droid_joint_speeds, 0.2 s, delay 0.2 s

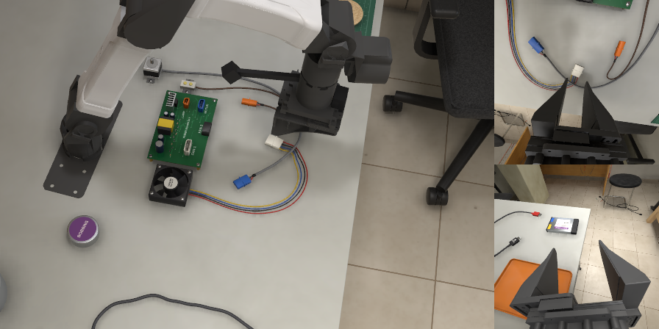R joints -62 -39 158 43 28 102, 277 -343 137, 85 29 -44, 38 -91 14, 75. L joints -17 25 88 71 87 -16, 368 395 62, -6 -7 -100, -2 100 -7, 31. Camera 478 -335 1184, -11 49 -86, 96 27 3

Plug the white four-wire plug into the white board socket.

[0.00, 0.00, 0.00, 0.00, 0.00, 0.00, 0.00, 0.05, 0.00, 0.12, -0.14, 0.09, -0.15, 0.59]
